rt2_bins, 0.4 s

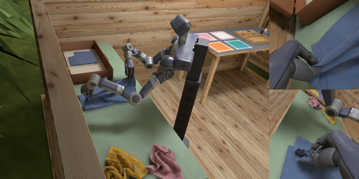R 378 68 147, -14 16 -98, -47 86 20, 0, tips 18 51 120, 22 60 127, 2 50 124, -13 47 121, -28 50 110. L 596 399 97, 0 0 -100, -81 58 0, 0, tips 16 -35 125, 21 -50 126, 6 -50 126, -12 -47 121, -28 -84 110. Base. Camera -79 1647 1165, 21 -79 -58, -95 -31 9

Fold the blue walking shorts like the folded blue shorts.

0 130 126 126 130 129 128 255 128 128 128 128 128 128 128 128 128 128 128 128 128 128 128 129 127 127 130 132 128 255 128 128 128 128 128 128 128 128 128 128 128 128 128 128 128 128 128 128
